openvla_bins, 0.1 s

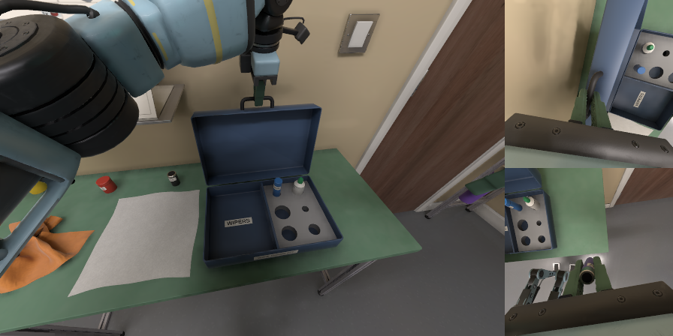R 379 28 273, -8 53 85, 96 -18 20, 17. L 15 -178 432, -4 50 86, 15 86 -49, 10. Base. Head 0 44. Camera 460, 0 -72 -69

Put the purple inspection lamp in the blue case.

124 128 131 128 128 128 25 128 128 128 128 128 128 0 128 128 128 128 128
